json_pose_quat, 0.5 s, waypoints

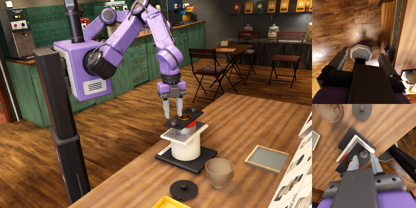R 200 -567 234, 0 1 -100, -95 32 0, 38. L 585 35 254, 0 0 -100, 0 -100 0, 94. Base. Camera -286 -1295 633, 46 80 -38, 85 -52 -8
{"right": {"position": [0.200, -0.567, 0.234], "rotation": [0.004, -0.583, 0.813, 0.001], "gripper": 0.038}, "left": {"position": [0.585, 0.035, 0.254], "rotation": [0.000, 1.000, 0.000, 0.000], "gripper": 0.094}, "base": [0.000, 0.000, 0.000]}

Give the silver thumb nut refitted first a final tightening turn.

{"right": {"position": [0.201, -0.567, 0.202], "rotation": [0.002, -0.583, 0.812, 0.002]}, "left": {"position": [0.585, 0.036, 0.254]}}
